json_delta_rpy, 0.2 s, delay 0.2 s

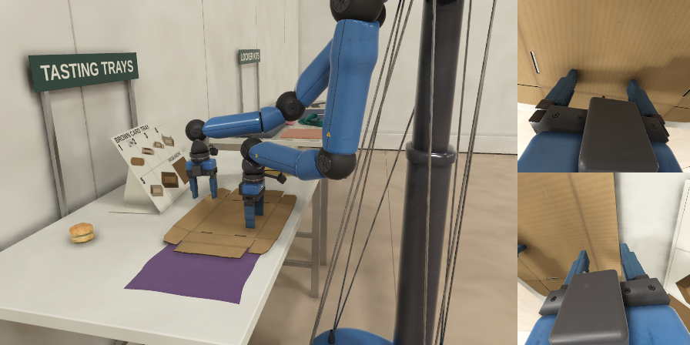R 584 -44 54, -6 0 -100, 100 3 -6, 60. L 383 25 15, 0 0 -100, 3 -100 0, 94. Base. Camera 0 1209 531, 28 -92 -28, -96 -29 -2

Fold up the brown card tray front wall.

{"right": {"position": {"x": -1.3, "y": 0.0, "z": -12.7}}}
